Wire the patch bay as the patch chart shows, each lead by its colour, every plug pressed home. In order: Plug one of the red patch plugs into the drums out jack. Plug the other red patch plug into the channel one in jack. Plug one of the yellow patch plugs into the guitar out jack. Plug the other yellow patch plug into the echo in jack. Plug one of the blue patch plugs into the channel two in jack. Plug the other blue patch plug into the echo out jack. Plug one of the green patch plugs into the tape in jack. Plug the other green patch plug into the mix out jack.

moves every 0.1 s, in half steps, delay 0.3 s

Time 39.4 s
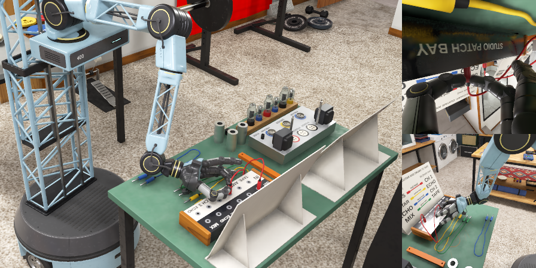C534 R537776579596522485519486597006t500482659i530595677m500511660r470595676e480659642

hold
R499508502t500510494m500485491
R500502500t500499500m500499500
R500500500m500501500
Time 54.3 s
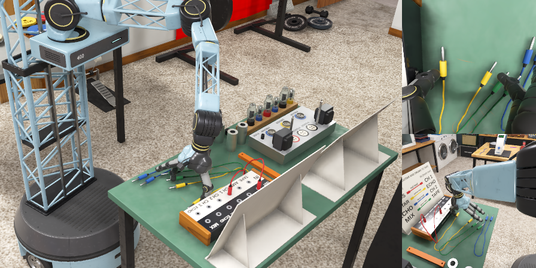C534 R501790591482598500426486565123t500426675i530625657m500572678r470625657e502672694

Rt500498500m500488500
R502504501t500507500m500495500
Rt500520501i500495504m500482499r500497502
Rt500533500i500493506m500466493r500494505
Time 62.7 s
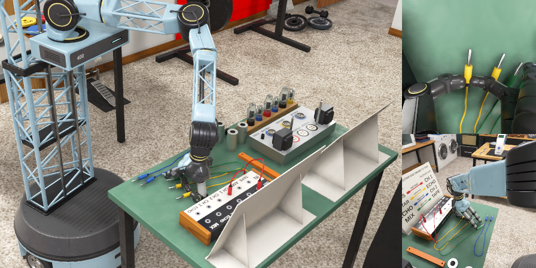C534 R503798592489599509444486582005t500482655i530611668m500511658r470614665e500674686

R500480500i500495502r500492505e501496506
R501464498499502497500t500515491i500496502m500475483r500492505
R503448499500506493500
R506434494500510486500i500495502r500496502
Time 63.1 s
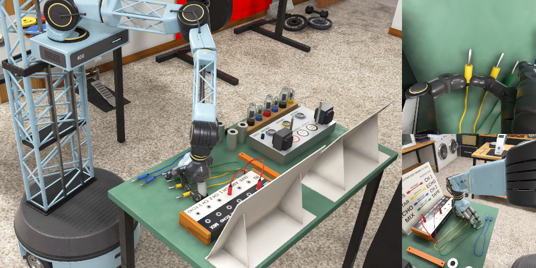C534 R503797592488599510444485581005t500483656i530605672m500511659r470605671e500674686

R510428492501516477500
R517426489501522469500
R522426486500524467500i500497501r500498500
R525430483500524467500
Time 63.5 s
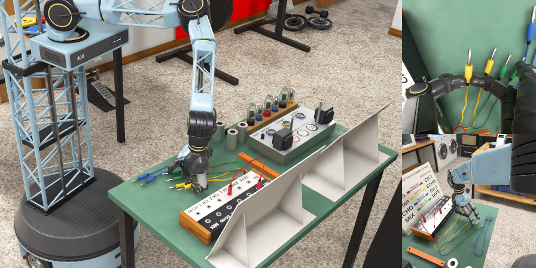C534 R504786591495599510447489584005t500483656i530599675m500511659r470598675e500667688

R531434482500524467500e481432482
R537438481502524468500e481440485
R540440479500524467500e481448482
R545444475500522467500
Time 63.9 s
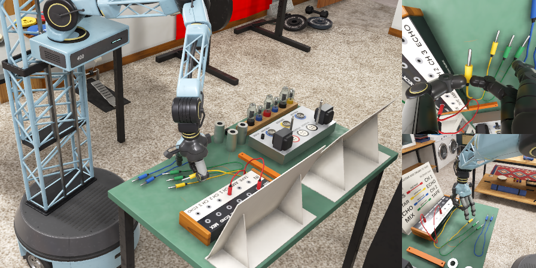C534 R509773589516598509459498591005t500483656i530595676m500511659r470595676e497650684

R547446473500522467500
R551450474500524467500
R552456472500524467500
R556462470499524466500
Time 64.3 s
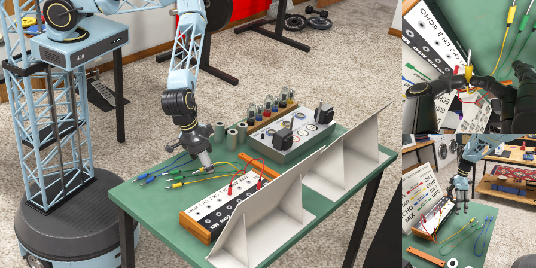C534 R519760584542591505477506597005t500483656i530595676m500511659r470595676e493639681

R559468469499524466500
R562474469499524466500e496498485
R563484467499524466500
R564504468499524466500
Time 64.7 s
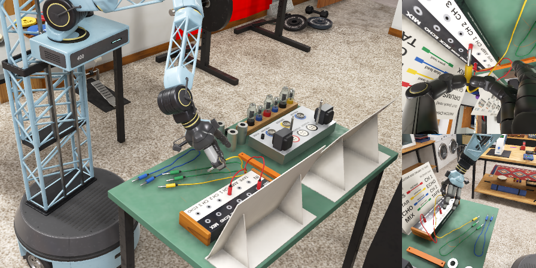C534 R530751578561579496495509599005t500483656i530595676m500511659r470595676e490632677

R563522467499524466500
R551542474499524466500
R537560481499524466500
R520572492499522468500e517578485
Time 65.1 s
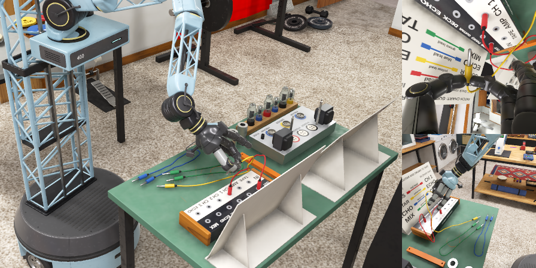C534 R543748572576564485513507599005t500483656i530595676m500511659r470595676e489633674

R507574497498522470500t500517491m500473481r500499501
R499558502498516477500
R496530502499510487500
R497508501
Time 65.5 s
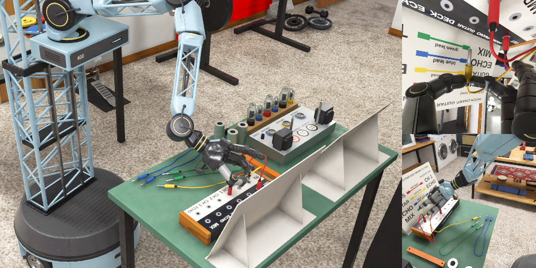C534 R550759568584546473530502595005t500483656i530595676m500511659r470595676e491644670

R499502502498500499500
hold
hold
hold
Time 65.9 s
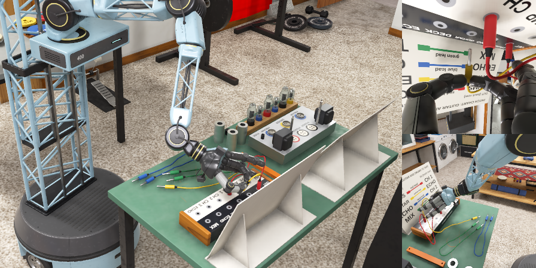C534 R550764568586539467536500593005t500484657i530595676m500511660r470594677e493652669

R496504502498500489500
R494506501497500479500
R490510501497500472500
R491506499496500473500
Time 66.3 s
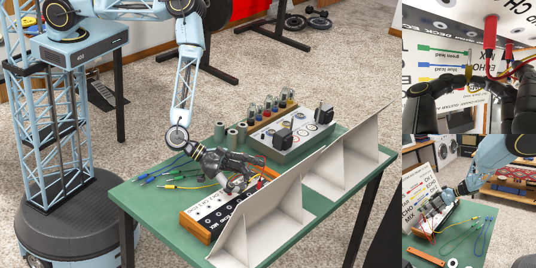C534 R550764568586539467536500593005t500484657i530595676m500512660r470594677e493652669

R492516502496500481500
R494522501
R496524502
R499516502
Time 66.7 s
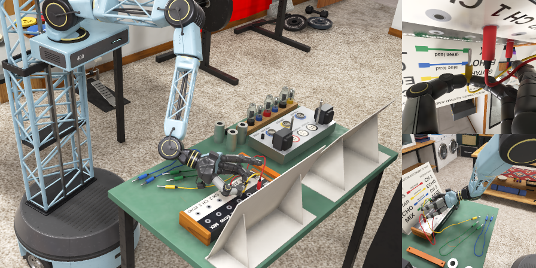C534 R549766568591523466535496593005t500484657i530595676m500512660r470594677e492659664

R500512500
R498512499
R498512499
R499510502
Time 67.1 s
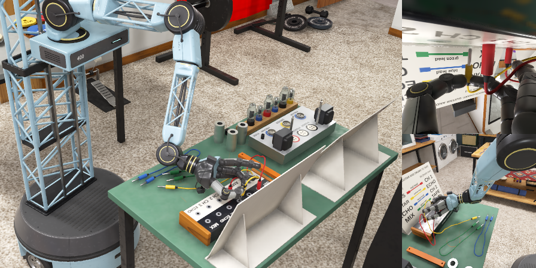C534 R548769568592520466535496593005t500484657i530595676m500512660r470594677e492664662

R499506502
hold
hold
hold
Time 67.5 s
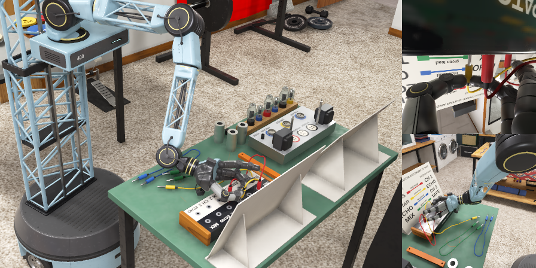C534 R548772568592521466535496593005t500484657i530595676m500512660r470594677e492666661

R492504509512500496500
R485508516522500493500
R486516514522500493500
R493522510516500494500
R500528507t500519488m500472481
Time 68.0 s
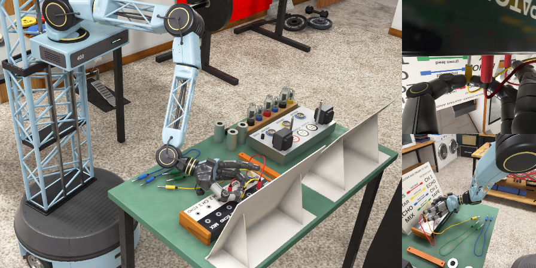C534 R547772569592521467535493593005t500483657i530595676m500511660r470594677e492665661

R500530507
R500528507505500503500
R500534507506498506500
R501530506507498507500
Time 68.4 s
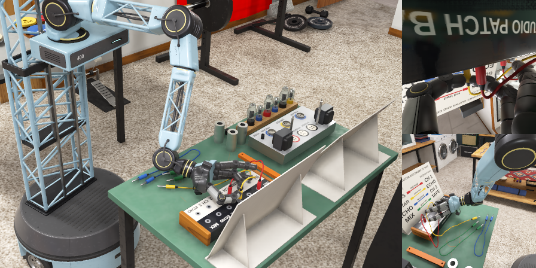C534 R546774570593520468535482592006t500482659i530595676m500511660r470594677e490666657

R499524504506498506500
R499518504506500506500
hold
hold
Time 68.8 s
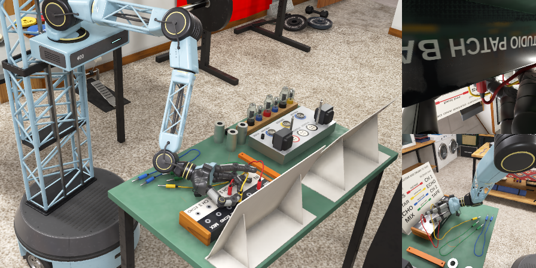C534 R546777570593523469535482592006t500482659i530595676m500511660r470594677e490667657

R501510503r500501500
R502504501t500514491i500507497m500480487r500508496
R502502501t500503496i500517491m500497496r500517491
Rt500495499i500525485m500509500r500528482
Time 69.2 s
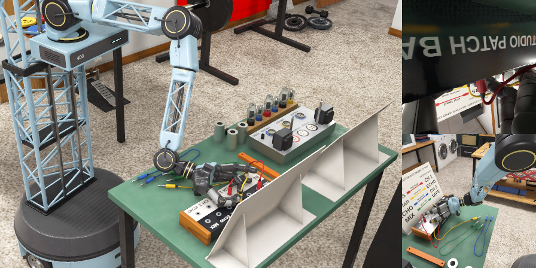C534 R546777570592525470535482592006t500482659i530595676m500511660r470594677e490667658

Rt500494499i500520487m500512500
R500500500502498501500t500493500i500514489m500512501r500512491
R496486499498494513500i500507494m500509501r500505495
R488472499494490527500t500498500m500506501
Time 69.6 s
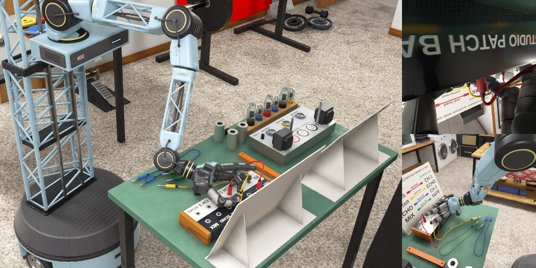C534 R546777570592526470535482592007t500481658i530605671m500512659r470606671e490666658

R484462499493488536500t500501500i500504496
R478466493493490539500t500501500i500502498m500501500
R473466482495490537500m500498500
R467464473495488537500i500503497m500496500
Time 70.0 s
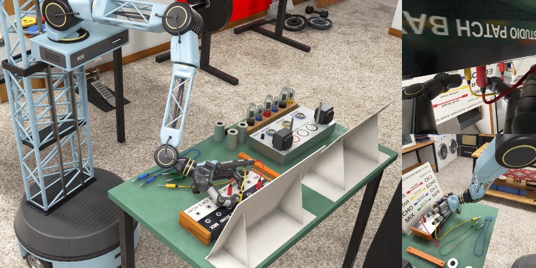C534 R545775570590533473533486593027t500475658i530623659m500525660r470623658e491662660

R461464465493488539500
R459464453493488539500m500496499e497472508
R454466443493488539500m500496499
R449470440496488538500m500498499
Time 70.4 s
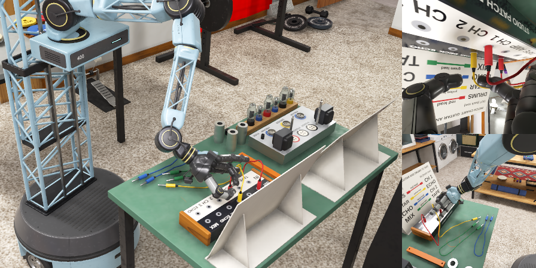C534 R540769568581553478528498596027t500476658i530622659m500525661r470625657e491651665

R437488472501490539500
R427508519508492539500m500501500
R429528563512492539500e517500543
R439534575511492538500
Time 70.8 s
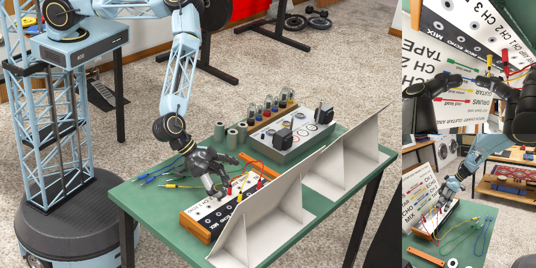C534 R530763557567572481518509598022t500476658i530622659m500521660r470625657e490647665

R462528554507496526500
R486512524504498512500
hold
hold
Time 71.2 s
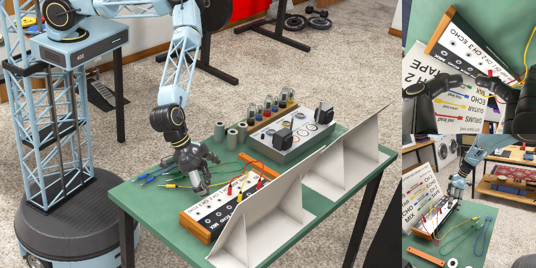C534 R516767565547588489510508599023t500476658i530622659m500522660r470625657e492646671

hold
hold
hold
R502500501
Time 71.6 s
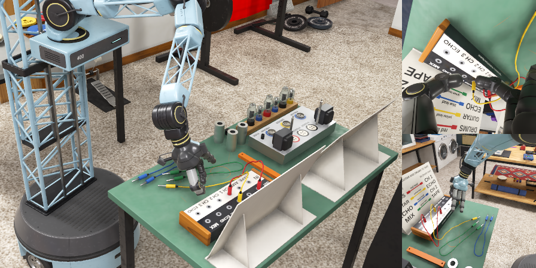C534 R514768568542590490509507599023t500476658i530622659m500522660r470625657e493646673

hold
hold
hold
R478516536504498515500
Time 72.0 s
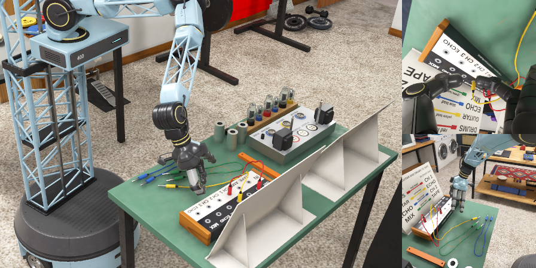C534 R514768568542590491509506599023t500476658i530622659m500522660r470625657e493646673

R456534569509494530500
R446544592512490539500
R446544592511490541500e525532567
R449544588512492539500e526542570
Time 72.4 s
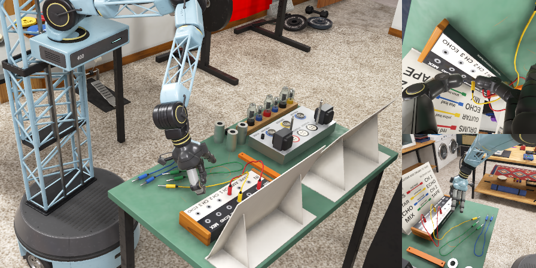C534 R514769568542590491509506599023t500476658i530622659m500522660r470625657e493647674

R451542588512492539500
R459536576510494535500
R467530560507494529500
R480518537505496518500
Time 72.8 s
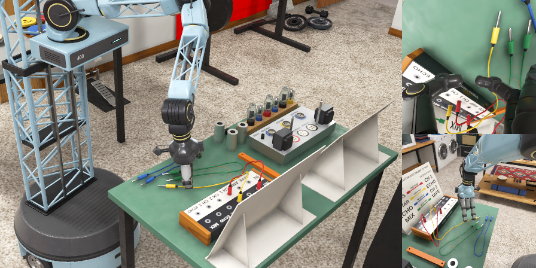C534 R501778588515599500501500600023t500476658i530622659m500522660r470625657e498652687

hold
hold
hold
hold
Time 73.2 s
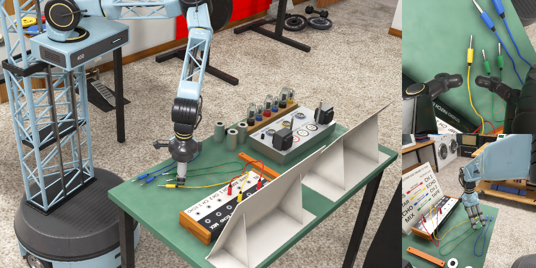C534 R494784600496600505498495600023t500476658i530622659m500522660r470625657e501658697

R487512498
R474526495
R474540495
R482544498
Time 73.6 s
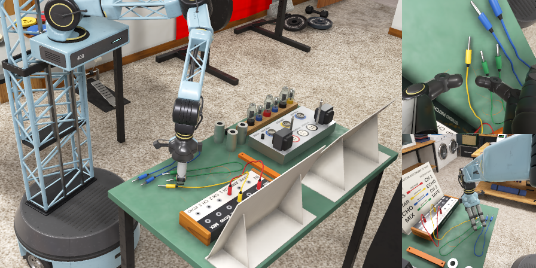C534 R494784600495600506497494600023t500476658i530622659m500522660r470625657e501659697

R490542501500502500500
R494532498
R500524500
R501518498e501516498
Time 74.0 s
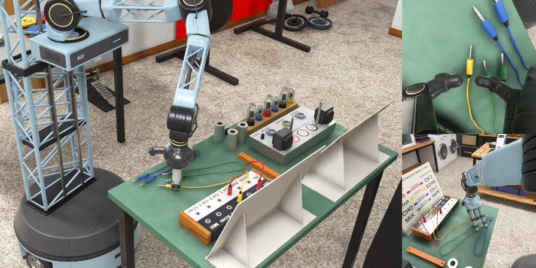C534 R489792600495600506497494600023t500476658i530622659m500522660r470625657e501662694

R500512493e500514493
R500508486t500502500i500503497m500499500e499514487
R498512489t500505500m500496500
R499516494
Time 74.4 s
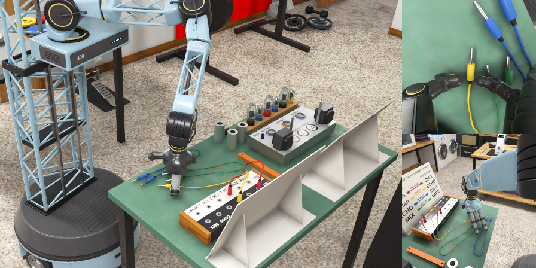C534 R489797599495600506498494600023t500476658i530622659m500522660r470625657e501666693

R497516501t500504500i500503497m500496501
Rt500503500m500502501
Rt500503500
Rt500503500
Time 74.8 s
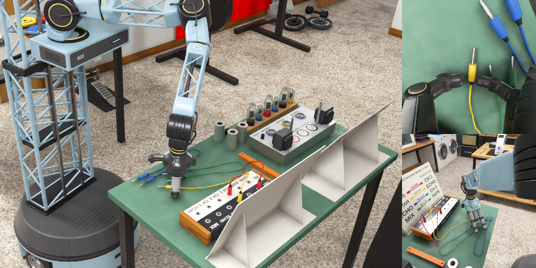C534 R489797598495600507498493600018t500480658i530622660m500521659r470625657e501667690

Rt500503500m500502501
Rt500503500
Rt500503500
Rt500503500m500502502
hold
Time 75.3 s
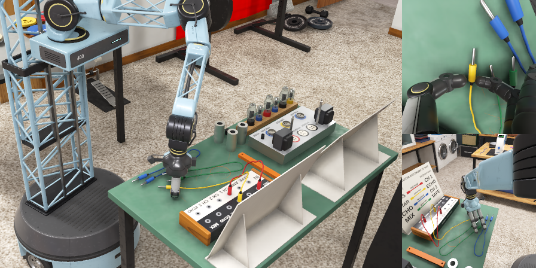C534 R489797597495600508499492600015t500484658i530621660m500522658r470625657e501668689

Rt500502500
Rt500503500
hold
R499512502
R499506502t500503500
R499504502t500501499i500503497m500497500r500499501
R498504503i500501499r500496503
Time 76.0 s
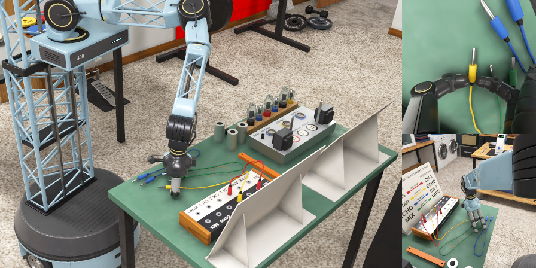C534 R489797597495600508499492600011t500489658i530621660m500522658r470625657e501668689

Rm500496499r500496504
Rt500501499i500501499r500496504
Rm500499500r500496503
Rr500496503
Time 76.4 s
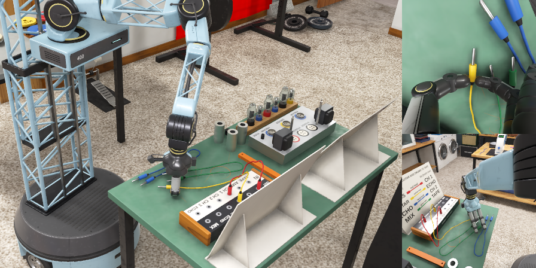C534 R489797598495600507498493600008t500490657i530620661m500521658r470623658e501667690

Ri500502498
Rr500499501
R500500500
R502494501
R503486502
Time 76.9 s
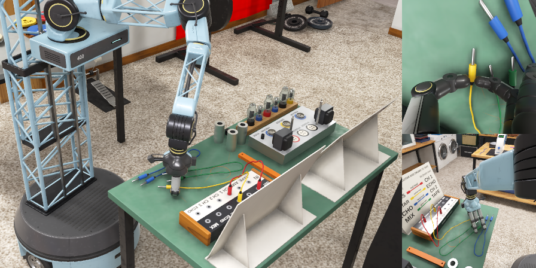C534 R489797598495600507498493600008t500490657i530617663m500520658r470618662e501667690

R502478501m500498500
R501464498501500496500t500502499i500504497m500497499r500499501
R500452493499502490500i500503497m500496499r500498501
R502442482496504481500t500503498m500495498r500498502
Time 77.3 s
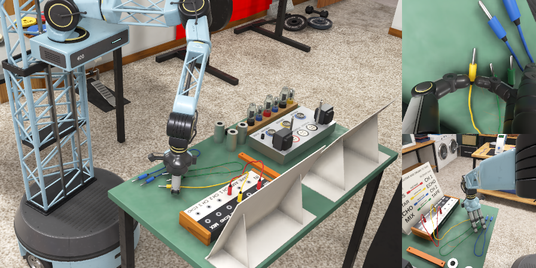C534 R490795598495600506498494600007t500490657i530616664m500520658r470617663e501666691

R504440472495504471500i500501499m500494498r500498502e484434473
R507442461494506465500t500504498m500493497r500498502
R507448454495506463500r500499500
R510454449497508462500t500505497i500503497m500492496r500502498
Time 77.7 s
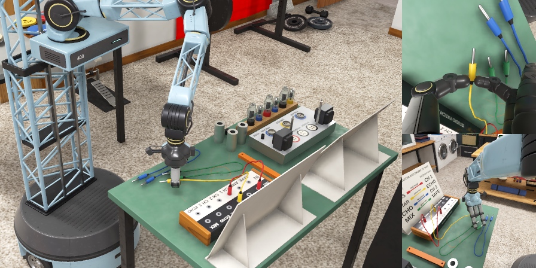C534 R490786596505600504499496600007t500490657i530615665m500520659r470616664e500658691

R511460447497506462500t500506497m500491496r500501499
R513464444495506461500i500502498m500490495r500496502
R516468443495506461500t500507496m500489495
R517472442495508461500i500504497m500488495r500495503e468488429
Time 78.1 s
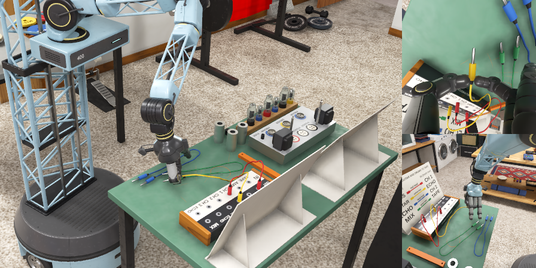C534 R493776587530596501503498600007t500490657i530614666m500520659r470615665e495646681

R521476439495508461500t500508495i500504497m500488494r500497502e470498432
R523478441495506461500t500509495m500487494
R525480440495506461500t500509494i500503498m500486493r500498502
R525484440493506460500
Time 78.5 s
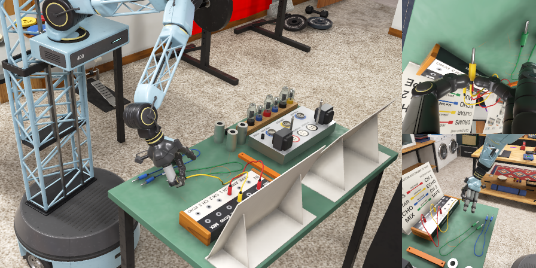C534 R497769575553585496508500600007t500490658i530612668m500520659r470610667e489640667

R530488441493506460500t500510493i500502499m500484492r500497502
R535492444495506461500
R540496447495508461500t500511493i500499501m500483491r500497501
R546502456494508462500
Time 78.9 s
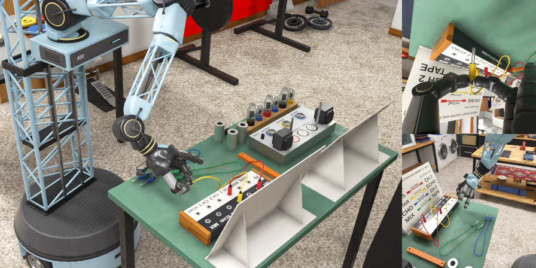C534 R502765564571570491512501599007t500490658i530614666m500520659r470609669e483641653

R549506465494506465500t500512492m500481490r500498501
R538508479496504473500e490540472
Rt500513491i500499501m500480489r500498502
Rm500479488r500497502
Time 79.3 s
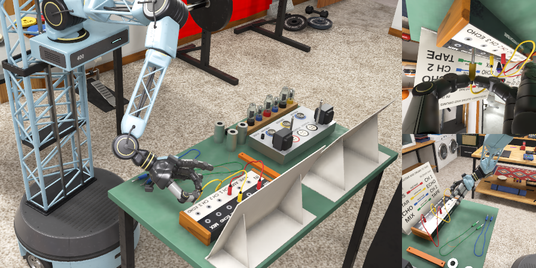C534 R512764553587547484518500598006t500490658i530613667m500520659r470605671e477647641

R501500503t500514490i500498501m500478488
hold
Rt500515490m500477487r500498501
Rt500515489i500502499m500476486r500497501
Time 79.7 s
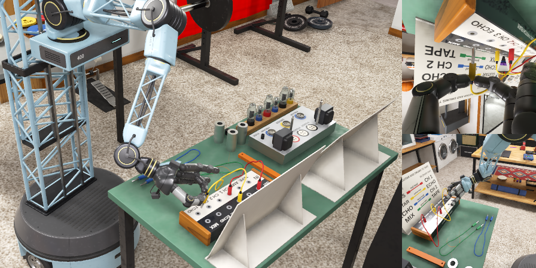C534 R515764551590539483519500598006t500490658i530613667m500520659r470603672e475652637

R493502500501500491500
R483504496501500481500t500516488i500503498m500475485r500497501
R476506493502500472500
R476504493503500471500t500517487i500499500m500474484r500498501
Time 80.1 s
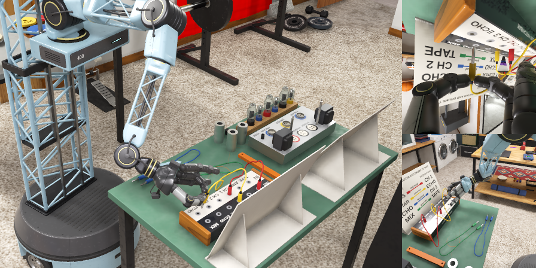C534 R515764551590539483519500598006t500490658i530608671m500520660r470600674e475652637

R481512497503500478500
R488520499i500498501m500473483r500498501
R497522501i500494503r500498501
R499518502i500493504
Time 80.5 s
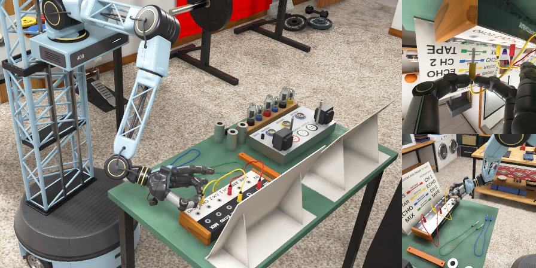C534 R511765550596523483519495598006t500490658i530608670m500520659r470597675e470657630

R500512500
R497510501i500494503r500499501
R499510502
R497512501
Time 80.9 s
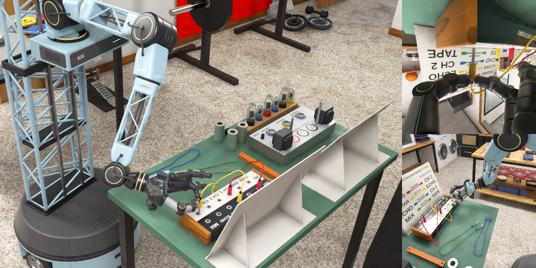C534 R510769550596521483519494598006t500490658i530603673m500520659r470596676e469662627

R500510500i500496501
hold
hold
hold
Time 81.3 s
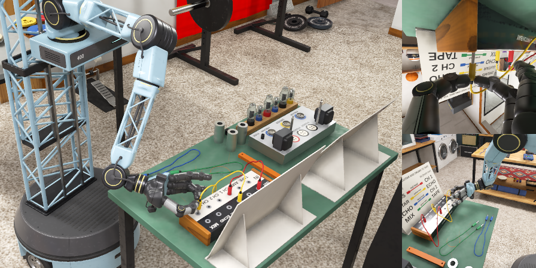C534 R510771550596521483519494598006t500490658i530598675m500520659r470595676e468664626

R497502505508500498500
R495508511514500497500
R495516511515500496500
R499522509511500498500
R500528507508500498500
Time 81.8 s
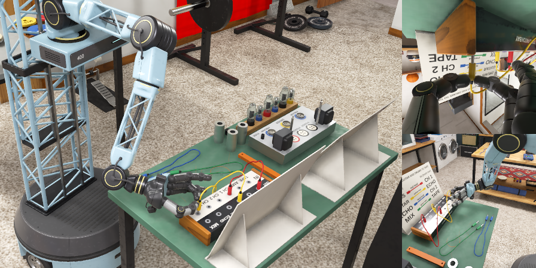C534 R509771550596521483519491598006t500490659i530595676m500519659r470595676e468664626

R503528507
R503522502503500502500t500513492i500500501m500483491
R503518499503498507500t500512493m500482491
R503514499502498508500t500496503i500529481m500502505r500530480
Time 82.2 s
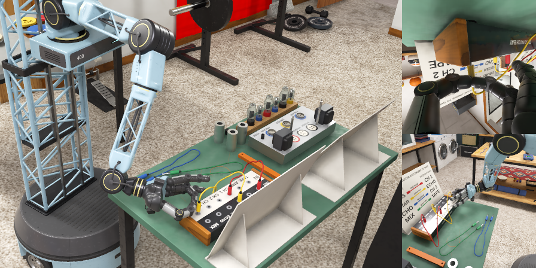C534 R509775551597520485519485597000t500495655i530595676m500512655r470595676e467667624

R504514501502498508500t500496503i500529481m500500505
Rr500525483
Rm500498502
Rm500497502
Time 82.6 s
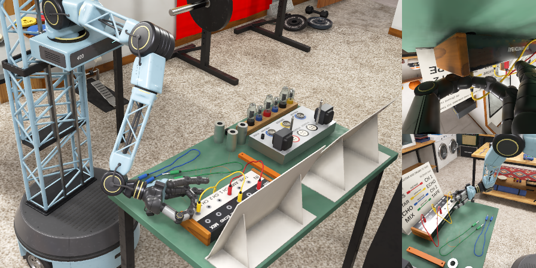C534 R508779551596524486518485597000t500494655i530608669m500513657r470608669e467669624

R507502500
Rm500497502
R508500498t500490501m500504502
R508498498t500485501m500509502
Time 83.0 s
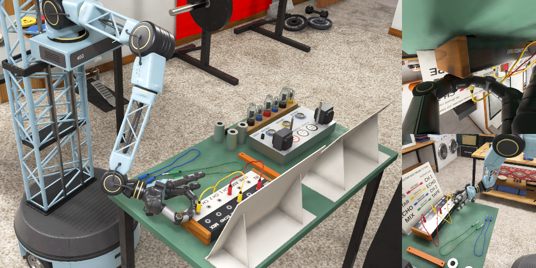C534 R508779552596525486518484597000t500492657i530624657m500511658r470625657e467669624

R508492498t500485501m500515502
R506488499t500491500m500516503
R504484501m500516504
R500484500m500505501
R498482499m500497500
